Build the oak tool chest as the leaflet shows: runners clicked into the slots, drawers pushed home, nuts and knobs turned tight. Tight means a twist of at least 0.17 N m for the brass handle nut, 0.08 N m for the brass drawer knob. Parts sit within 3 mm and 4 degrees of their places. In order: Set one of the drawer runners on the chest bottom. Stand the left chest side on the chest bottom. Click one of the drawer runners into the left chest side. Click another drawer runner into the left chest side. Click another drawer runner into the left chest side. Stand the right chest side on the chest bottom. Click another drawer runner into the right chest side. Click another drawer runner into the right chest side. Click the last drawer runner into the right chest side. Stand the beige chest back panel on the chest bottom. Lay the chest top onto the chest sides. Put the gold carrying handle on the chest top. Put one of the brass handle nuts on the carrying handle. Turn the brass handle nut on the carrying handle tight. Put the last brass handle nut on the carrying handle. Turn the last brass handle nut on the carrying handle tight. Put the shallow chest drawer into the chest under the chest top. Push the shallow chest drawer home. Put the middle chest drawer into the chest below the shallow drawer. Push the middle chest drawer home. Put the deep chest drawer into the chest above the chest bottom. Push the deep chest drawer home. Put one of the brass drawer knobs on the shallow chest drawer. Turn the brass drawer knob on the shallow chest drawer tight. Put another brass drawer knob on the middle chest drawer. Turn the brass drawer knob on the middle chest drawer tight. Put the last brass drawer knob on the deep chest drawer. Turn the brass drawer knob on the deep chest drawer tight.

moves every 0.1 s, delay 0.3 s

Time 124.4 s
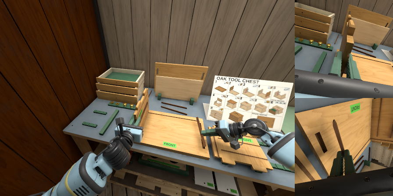C536 R571629348430562536437423512005e633585254 L489608354523519595597498477012e414619262 E502536

R446498505502500509500
R446498504502500509500
R446498503502501509500
R446497502502501509500
R447497501502501510500
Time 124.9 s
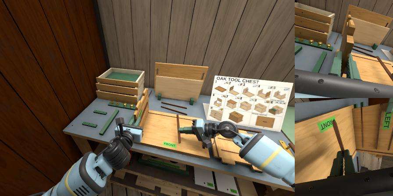C536 R542628351421548538451413509005e623594262 L489608354523519595597498477012e414619262 E502536

R447497501502502511500
R449499502502503511500
R458501510503504512500
R470504519503505512500
R486507524502504507500
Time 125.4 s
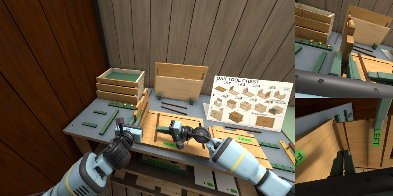C536 R512626352414531541469405507005e608604268 L489608354523519595597498477012e414619262 E502536

R498508524501502502500
R503505515
R502502505
hold
hold
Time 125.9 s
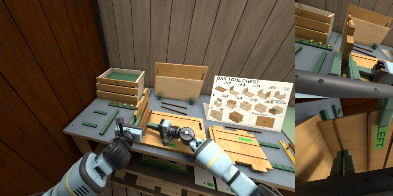C536 R502629362414518547482402505005e590612270 L489608354523519595597498477012e414619262 E502536

R494503501
R489506502500501501500
R491505502
hold
hold
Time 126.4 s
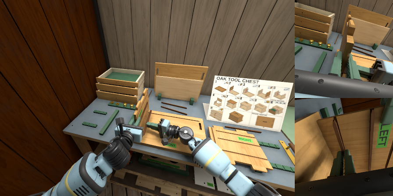C536 R500630363414518547482402505005e588612271 L489608354523519595597499477012e414619262 E502536

hold
R499500499
R497500499500499499500
R495500499
R494500500
R494500501
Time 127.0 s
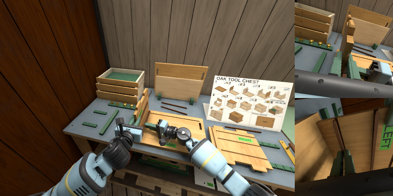C536 R499631363414518548482402505005e585613271 L489608354523519595597498477012e414619262 E502536

R496500501
R497500501
R497500501
hold
R499500502
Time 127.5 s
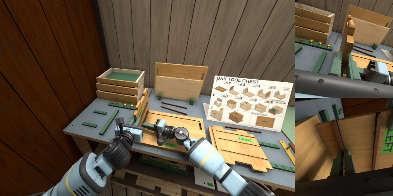C536 R496631363414518547482402505005e584613272 L489608354523519595597498477012e414619262 E502536

R500500504
R500500504
R499499503
R498499503500500499500
R497499503
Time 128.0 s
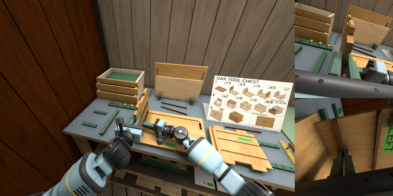C536 R496631364414518547482402505006e583613273 L489608354523519596597498477012e414619262 E502536

R496499503 L501500499
R495499503 L502500498
R493499503 L503500498
R500500500500500500500 L499500500
R500499501
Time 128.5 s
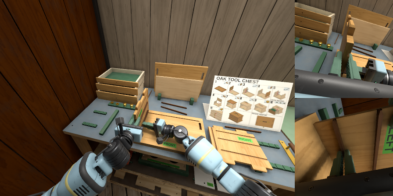C536 R495631365414519546481402506006e582612274 L488608355523519596597498477012e414619262 E502536

hold
R499500501
hold
hold
L500500499
R500499501502501500500
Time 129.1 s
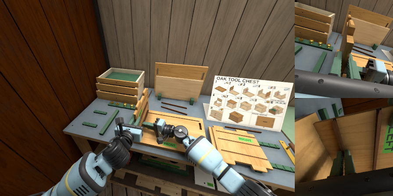C536 R495631365413519546482402506005e582612274 L488608354523519595597498477012e414619262 E502536

R500498501
R498498502 L501500499
R497498502501500500500
R496498502 L502500498
R494499502 L503500498
R493499503 L504500498
R492499503 L504500498
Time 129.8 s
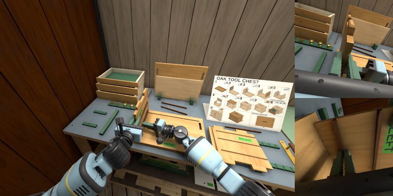C536 R495631365414518547482402505006e582612273 L488608354523519596597498477012e414619262 E502536

R491498503 L504500498
R490498503 L505500497
R490498503
R490498503 L507499497
R490498503 L507499496
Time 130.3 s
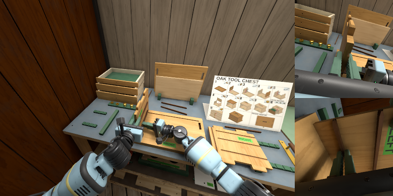C536 R495631365414518547482402505006e581612273 L489608355522519596597500478012e414619262 E502536

R488498503 L508499496
R488498503
R488498503 L510499495
R501499500 L500500500500500500500
R501499499
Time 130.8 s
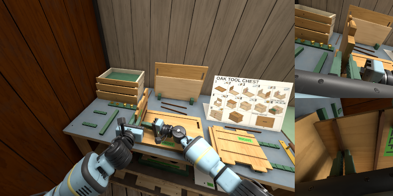C536 R493631365413518547482402505006e580612274 L489607355520519596598501479013e415619263 E502536

hold
hold
hold
hold
R501498499501500500514 L504499498500503497500
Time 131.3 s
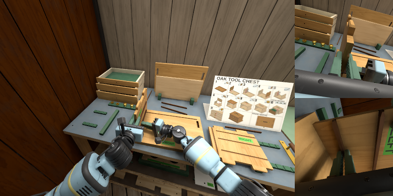C536 R493631365414518547482402504006e580612274 L488608355519519596598502481012e416619262 E502536

R502498499 L504499497499505495500
L505499497499505495500
hold
R501500500 L504499498
hold
hold
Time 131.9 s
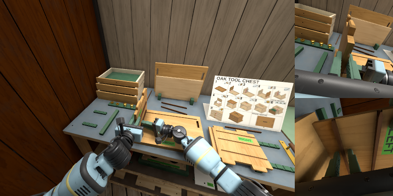C536 R494630365413517547482402504020e581612273 L488608354521519596598500479013e415619262 E502536

hold
L500500500500500500500
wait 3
L500500500500500500500
hold
hold
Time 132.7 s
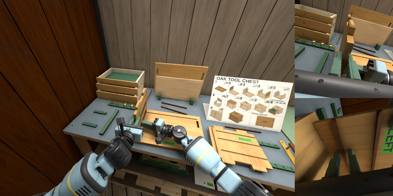C536 R494631365414517547482402504020e581612273 L488608355520519596598501480012e415619262 E502536

hold
R512499495 L500500500500501499524
R522498491500500499500
R518498494 L500500500500500500500
R505498498
hold
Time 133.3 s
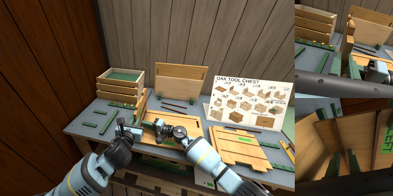C536 R496630364414517547482402504020e583613273 L488608355519519596598501480020e416620262 E502536

hold
hold
hold
hold
R506498494501498497514 L499497487
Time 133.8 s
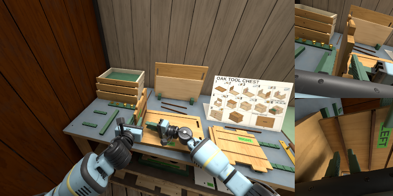C536 R500630363414518547481402504020e587613271 L488608355519519596598501480036e415620262 E502536

R514496487502496493500 L499493474
R521493481504494489500 L497486467498502499500
R525491478505493487500 L495479468495505499500e483494498
R526491477505492486500 L495467481493507499500e484486515
R526492476504491486500 L497459496492507498500e492481529
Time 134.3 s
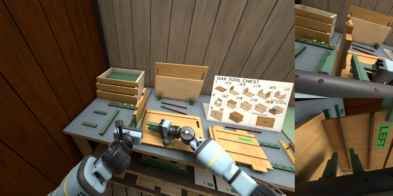C536 R503629360413522545477403502034e592611270 L488606349520519596598500480036e415621259 E502536

R527492476504491487500 L500456507492508498500e497476537
R527491476505491488500 L501458514491509498500e499472539
R526491476505490488500 L501466520490509498500e499470536
R527492476504489488500 L501474524489510498500
R527491476504489488500 L501482520490509498500
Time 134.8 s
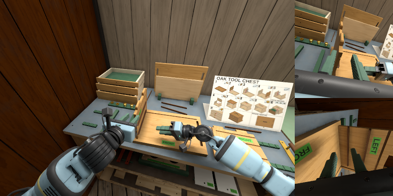C536 R518624347415540535454412488034e612600268 L486588342531530590595494469036e409613268 E502536

R526491477504490488500 L501486512492507498500
R522493481503491491500 L500492505
R516495486502493494500
R508497492501496496500
hold
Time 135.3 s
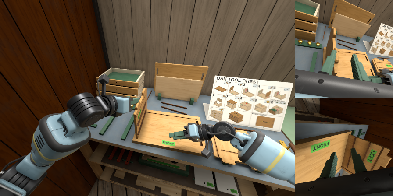C536 R532620334421556524439426471034e626590263 L486575352546544577588483457036e408600283 E502536

hold
hold
B501500501
B508499506
B522497517
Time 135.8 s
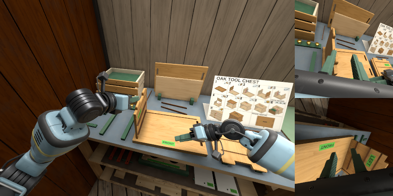C536 R537618331423561520437431465034e629587261 L486574352547544577588483456036e408599283 E502536

B537495529
B549494538
L501503505 B555493543
B556493544
B552494541
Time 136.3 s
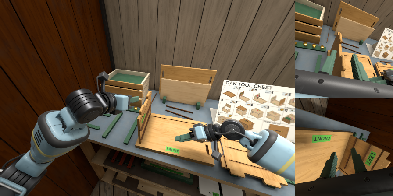C536 R537618331423560520437431465034e629587257 L486574352547544577588483456036e408599283 E502536

B543495534
B529496523
B514498511
hold
hold
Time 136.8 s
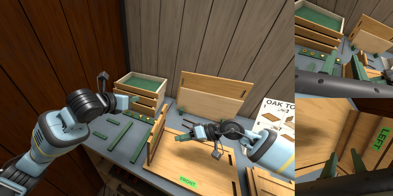C536 R537619330423561519437431465034e629586257 L486574352547545576588482456036e408599281 E502536

hold
hold
hold
hold
hold
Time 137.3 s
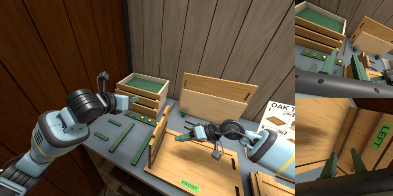C536 R537618331423560520437431465034e629587261 L486574352547544577588483456036e408599284 E502536

R510500505502498496500
R521501512504496492500
R533499519506494489500
R541497522507493487500
R545495523507492486500
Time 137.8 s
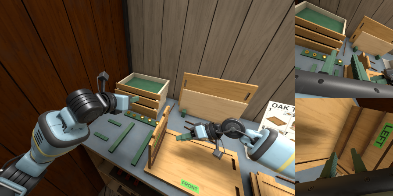C536 R540618332425563519435434462034e629586261 L486574352547544577588483456036e408599283 E502536

R547494524507492486500
R547493525506491486500
R548493525505491485500
R547494524505491485500
R545496523505490486500
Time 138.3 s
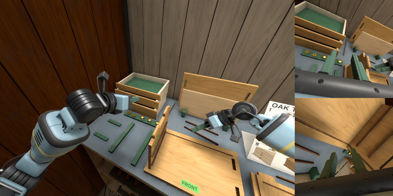C536 R563616345439577519428457445034e630579265 L486574352547544577588483456036e408599283 E502536

R541499522504490486500
R537502521504490486500
R531508519503489485500
R525514516503489486500
R514522513502489487500
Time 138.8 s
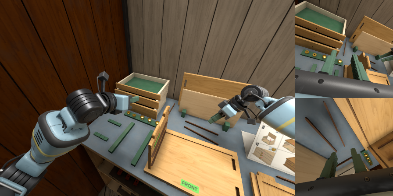C536 R587614358458589516432481429034e627572273 L486574352547544577588483456036e408599283 E502536

R506529510502490488500
R499531508501494492500
R496527505
R496516502
hold
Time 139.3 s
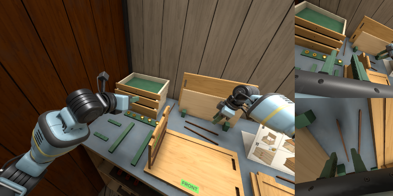C536 R596625365477596514446499416034e620571281 L486574352547544577588483456036e408599283 E502536

hold
hold
R497510502500500500490
R495521503500501500482
R493528504
R494527504
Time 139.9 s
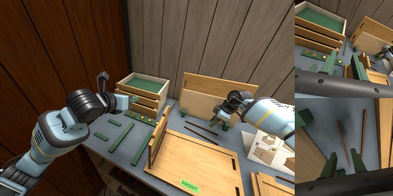C536 R595631366478597514446500416034e617574282 L486574352547544577588483456036e408599283 E502536

R494523503
R496518502
R498510501
R499503501
hold
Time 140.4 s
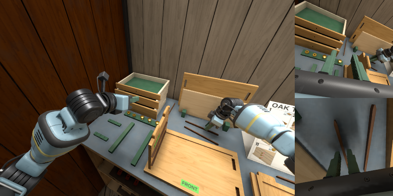C536 R592643368478597514445500416016e612579284 L486574352547544577588483456036e408599283 E502536

hold
R500501500
R500503500
R500505500
R500505500
R500500500
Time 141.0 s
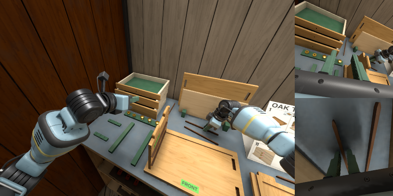C536 R591646368478597514445500416016e610580285 L486574352547544577588483456036e408599283 E502536

hold
hold
hold
hold
hold
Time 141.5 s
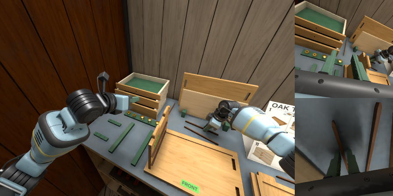C536 R591647368478597514445500416016e610580285 L486574352547544577588483456036e408599283 E502536

R500497499
R500495499
hold
R500499500
hold
hold
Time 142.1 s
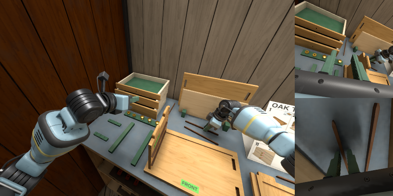C536 R591646368478597514445500416016e611579285 L486574352547544577588483456036e408599283 E502536

R500500500500500500484
hold
hold
hold
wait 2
R500486500
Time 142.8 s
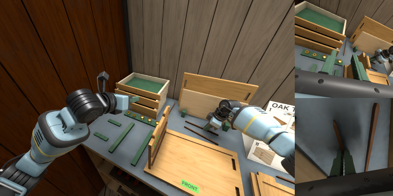C536 R591645368478597514445500416005e611579285 L486574352547544577588483456036e408599283 E502536

R500471500500501500500
R499461498499503504500
R499460492497505508500
R500461483496507512500
R500467474495509514500
R501473466493509515500
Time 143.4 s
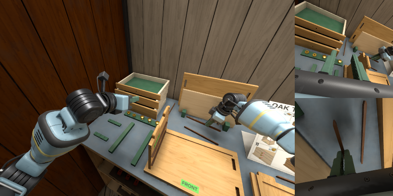C536 R591633367475596514443497418005e614576284 L486574352547544577588483456036e408599283 E502536

R501474460492509515500
R502474457492509515500
R502475459492508514500
R501479467493506512500
R500485476494505509500
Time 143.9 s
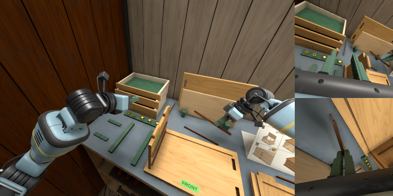C536 R591616350454588510433472431005e628572271 L486574352547544577588483456036e408599283 E502536

R500492488496503505500
hold
R500500500
hold
B499500499
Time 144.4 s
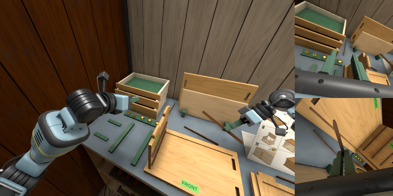C536 R592607337441580506433455441005e638570258 L486574352547544577588483456036e408599283 E502536

B492501494
B478503483
B463506472
B452508463
B445509458
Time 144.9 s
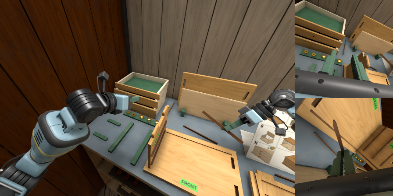C536 R592608337441580506433455441005e637570259 L486574352547545576588482456036e407599282 E502536

B444509457
B448508460
B457507466
B469505475
B484502487
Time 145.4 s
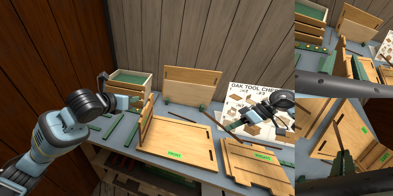C536 R592607337441580506433455441005e637570264 L486574352547544577588483456036e407599285 E502536

hold
hold
hold
hold
hold
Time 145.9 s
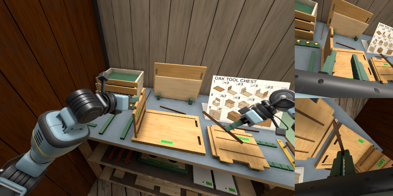C536 R592607337441580506433455441005e638570258 L486574352547544577588483456036e408599283 E502536

hold
hold
hold
hold
R498499500 L500501498
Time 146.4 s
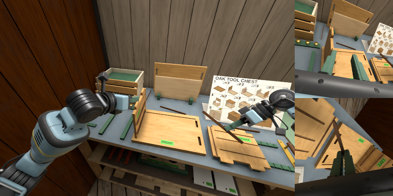C536 R592607337441580506433455441005e638570258 L486574352547544577588483456036e408599283 E502536

R490499502500503503500 L499510493503497500500
R479497505499507507500 L497522487507494501503
R467495507498510510500 L495532478509492502500
R459493508498511512500 L494536471511491502500
R455493507498512514500 L494540470511490502500
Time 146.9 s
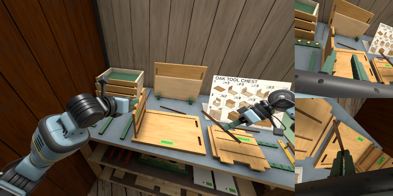C536 R589607338439579508433453443005e637570258 L486577350544542579590484458037e407601282 E502536

R455491507497512514500 L495539474512489502500
R454490507497511514500 L497532488513489502500e508524459
R453490507497511515500 L500525505512489502500e513517475
R452491507496510515500 L503516519507493502500
R453491507496509515500 L504508524503497501500
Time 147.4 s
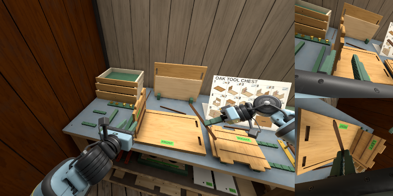C536 R566603342425563519435435461005e635575260 L484598336528526593596496472039e407618258 E502536

R453490507496509515500 L503503517
R453490507496509516500
R455491508495509516500
R457494510495508516500
R458495512495507516500
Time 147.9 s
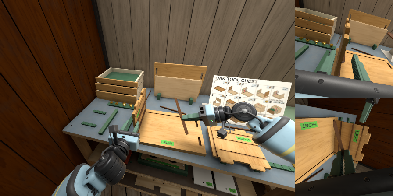C536 R540597345414542530451416477005e629583264 L485604344519517597598500481039e413622254 E502536

R459496513495506516500
R462498515495506517500
R465501517495506517500
R469504520495505516500
R472507523496504514500
